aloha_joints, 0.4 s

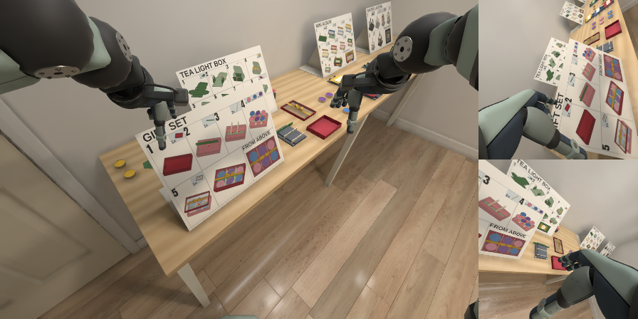R joints 166 -14 -27 100 -35 -30 11, 525 -234 301, 0 0 -100, 100 0 0, 81, tips 13 -10 103, 18 89 104, 3 90 105, -11 90 102. L joints 156 30 63 107 72 -21 -16, 467 146 309, 0 0 -100, -100 0 0, 61, tips 13 11 103, 13 -89 104, 5 -37 63, -9 -33 56. Torso joints 633. Base. Head 0 46. Camera 134 0 567, 69 0 -72, 0 -100 0
[2.731, 0.530, 1.097, 1.876, 1.249, -0.359, -0.272, 0.76, 0.013, 0.011, 0.103, 0.013, -0.089, 0.104, 0.005, -0.037, 0.063, -0.009, -0.033, 0.056, 2.904, -0.253, -0.474, 1.751, -0.604, -0.516, 0.192, 1.00, 0.013, -0.010, 0.103, 0.018, 0.089, 0.104, 0.003, 0.090, 0.105, -0.011, 0.090, 0.102, 0.633, 0.000, 0.000, 0.000, 0.000, 0.807]

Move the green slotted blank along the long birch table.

[2.715, 0.532, 1.051, 1.810, 1.252, -0.346, -0.316, 0.73, 0.013, 0.009, 0.104, 0.013, -0.087, 0.105, 0.005, -0.036, 0.063, -0.009, -0.033, 0.056, 2.902, -0.253, -0.473, 1.749, -0.603, -0.516, 0.194, 1.00, 0.013, -0.010, 0.103, 0.018, 0.089, 0.104, 0.003, 0.090, 0.105, -0.011, 0.090, 0.102, 0.633, 0.000, 0.000, 0.000, 0.000, 0.802]
